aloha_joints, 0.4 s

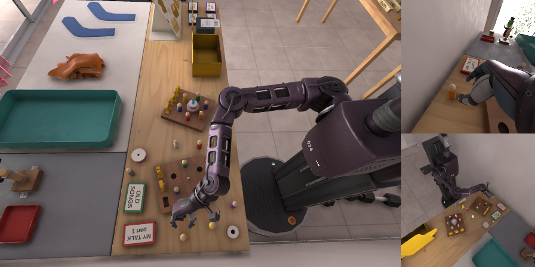R joints 86 9 -100 84 43 -53 115, 580 148 78, 8 52 -85, 99 -15 0, 22, tips 13 15 104, 13 63 106, 5 36 62, -8 34 55, -18 33 49. Torso joints 551. Camera 554 181 775, -10 -46 -88, -99 14 4
[1.503, 0.153, -1.753, 1.471, 0.742, -0.928, 2.008, 0.27, 0.013, 0.015, 0.104, 0.013, 0.063, 0.106, 0.005, 0.036, 0.062, -0.008, 0.034, 0.055, -0.018, 0.033, 0.049, 0.551]

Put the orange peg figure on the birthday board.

[1.499, 0.142, -1.752, 1.457, 0.747, -0.912, 1.990, 0.27, 0.013, 0.015, 0.104, 0.013, 0.063, 0.105, 0.005, 0.037, 0.062, -0.008, 0.033, 0.056, -0.017, 0.033, 0.050, 0.551]
